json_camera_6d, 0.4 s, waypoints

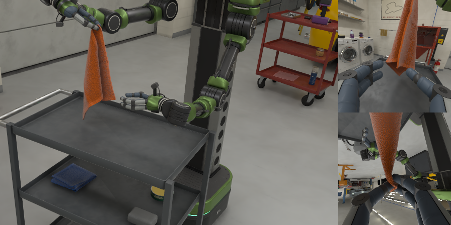R -281 -327 1481, 80 51 32, -7 -45 89, 0, tips 0 -8 145, 12 3 147, -12 4 148. L -166 -55 1526, -98 -14 17, 22 -41 88, 44, tips 0 31 145, 12 -30 147, -12 -30 147. Camera 1637, 8 -89 -44
{"right": {"position": [-0.281, -0.327, 1.481], "rotation": [-0.597, 0.735, 0.321, -0.073, -0.448, 0.891], "gripper": 0.000, "thumb": [0.000, -0.008, 0.145], "index": [0.012, 0.003, 0.147], "middle": [-0.012, 0.004, 0.148]}, "left": {"position": [-0.166, -0.055, 1.526], "rotation": [0.050, -0.900, -0.434, 0.215, -0.415, 0.884], "gripper": 0.044, "thumb": [0.000, 0.031, 0.145], "index": [0.012, -0.030, 0.147], "middle": [-0.012, -0.030, 0.147]}}

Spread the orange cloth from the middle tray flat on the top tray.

{"right": {"position": [-0.281, -0.328, 1.481], "rotation": [-0.598, 0.737, 0.315, -0.073, -0.442, 0.894], "gripper": 0.000, "thumb": [0.000, 0.018, 0.130], "index": [0.012, -0.018, 0.135], "middle": [-0.012, -0.018, 0.135]}, "left": {"position": [-0.166, -0.055, 1.526], "rotation": [0.049, -0.900, -0.434, 0.216, -0.415, 0.884], "gripper": 0.043, "thumb": [0.000, 0.031, 0.145], "index": [0.012, -0.029, 0.147], "middle": [-0.012, -0.030, 0.147]}}
